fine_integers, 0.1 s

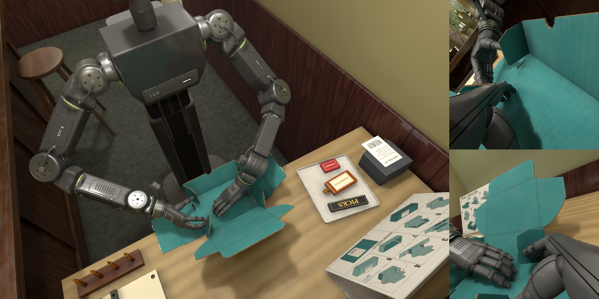R 434 -103 900, -3 88 -47, 100 4 0, 81, tips 13 -10 103, 18 86 105, 4 89 105, -11 90 102, -24 88 86. L 449 19 847, 9 -2 -100, 4 100 -1, 81, tips 13 31 89, 18 -110 90, 3 -111 90, -11 -111 88, -26 -105 69. Base. Camera 887 -135 1818, -55 20 -81, 47 88 -10
43389,-10297,89986,-15251,-15840,-9182,8060,1295,-1009,10339,1795,8551,10540,356,8917,10467,-1072,8995,10240,-2372,8769,8586,44914,1858,84725,595,30466,-257,8060,1276,3149,8854,1775,-10966,8980,339,-11139,9031,-1071,-11081,8751,-2590,-10527,6934,0,0,0

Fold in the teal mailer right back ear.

42706,-16106,90616,-14678,-16343,-8917,8060,1307,-999,10377,1839,8872,10440,355,9042,10493,-1077,9033,10211,-2321,8756,8586,44819,1977,84059,612,30509,-11,8060,1375,2949,9154,1774,-10976,8895,523,-10190,9540,-1060,-11059,8784,-2554,-10512,6958,3,0,0
